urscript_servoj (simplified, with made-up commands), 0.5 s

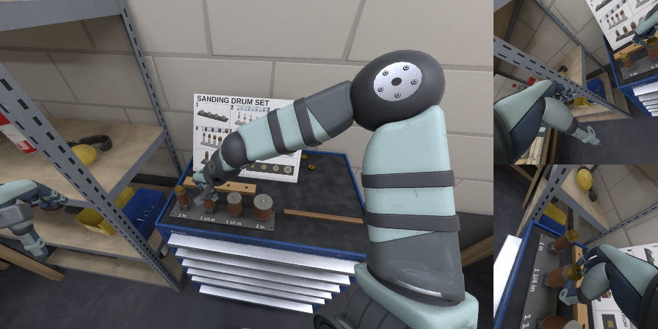R joints 143 17 41 116 30 1 -19, 496 -59 102, -1 -1 -100, 91 40 -1, 19, tips 14 17 90, 14 62 91, 5 36 61, -9 34 54. L joints 168 45 60 126 73 -23 -12, 399 199 272, 1 -1 -100, -100 0 -1, 81, tips 13 10 103, 18 -89 104, 3 -89 105, -11 -90 102. Torso joints 770. Base. Camera 130 -32 549, 67 -29 -68, -39 -92 0
right: servoj([2.4887, 0.2908, 0.7176, 2.0189, 0.5260, 0.0114, -0.3321])
right: rq_move(194)
right: set_thumb([0.014, 0.017, 0.090])
right: set_index([0.014, 0.062, 0.091])
right: set_middle([0.005, 0.036, 0.061])
right: set_ring([-0.009, 0.034, 0.054])
left: servoj([2.9397, 0.7812, 1.0448, 2.2037, 1.2765, -0.3955, -0.2173])
left: rq_move(0)
left: set_thumb([0.013, 0.010, 0.103])
left: set_index([0.018, -0.089, 0.104])
left: set_middle([0.003, -0.089, 0.105])
left: set_ring([-0.011, -0.090, 0.102])
set_torso([0.770])
set_base([0.000, 0.000, 0.0000])

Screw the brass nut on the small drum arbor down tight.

right: servoj([2.3313, 0.4001, 0.6253, 1.6945, 0.1030, -0.6464, -1.3633])
right: set_index([0.013, 0.061, 0.091])
right: set_middle([0.005, 0.036, 0.063])
right: set_ring([-0.009, 0.034, 0.056])
left: servoj([2.9416, 0.7811, 1.0450, 2.2022, 1.2781, -0.3978, -0.2192])
set_base([0.000, 0.000, -0.0001])
